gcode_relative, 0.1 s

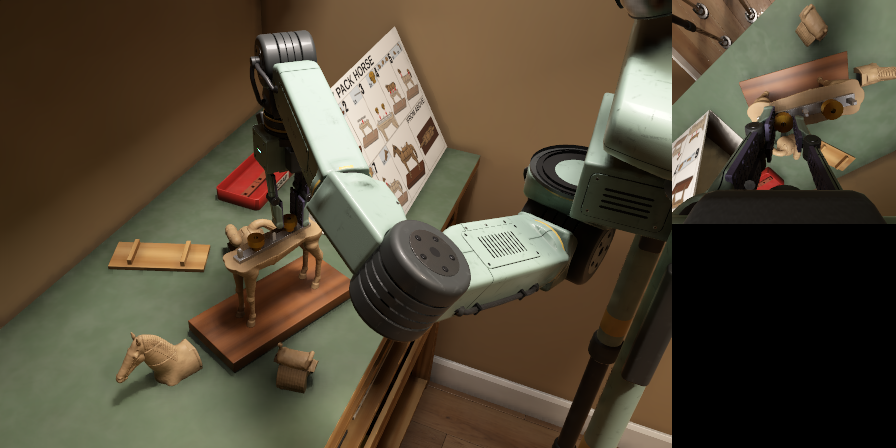R 614 83 193, 0 0 -100, 61 79 0, 23. Base. Camera 228 809 792, 31 -74 -60, -91 -41 2

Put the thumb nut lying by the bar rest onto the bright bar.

G91 G1 X0.0 Y0.0 Z0.0 A0.0 B-0.1 C-13.0 S13.2
